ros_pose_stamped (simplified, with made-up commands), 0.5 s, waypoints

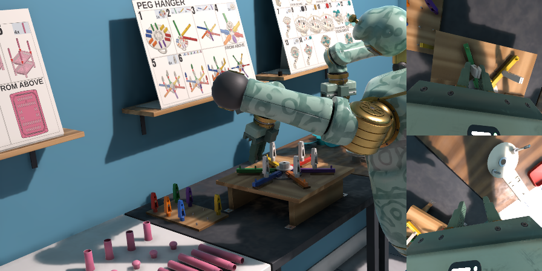R 468 -263 190, 1 -1 -100, -54 -84 0, 40. L 523 138 146, 36 -3 -93, -2 -100 2, 18. Base. Camera -442 1325 610, 68 -69 -24, -72 -69 -9
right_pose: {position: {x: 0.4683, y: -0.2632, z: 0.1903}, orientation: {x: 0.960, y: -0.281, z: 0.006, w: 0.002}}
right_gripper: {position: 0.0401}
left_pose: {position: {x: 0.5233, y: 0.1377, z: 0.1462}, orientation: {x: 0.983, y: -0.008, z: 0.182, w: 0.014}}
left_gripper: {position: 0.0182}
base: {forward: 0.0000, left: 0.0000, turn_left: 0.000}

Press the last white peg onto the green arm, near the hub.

right_pose: {position: {x: 0.4683, y: -0.2628, z: 0.1904}, orientation: {x: 0.960, y: -0.281, z: 0.006, w: 0.002}}
left_pose: {position: {x: 0.5231, y: 0.1378, z: 0.1318}, orientation: {x: 0.983, y: -0.008, z: 0.182, w: 0.018}}
left_gripper: {position: 0.0002}
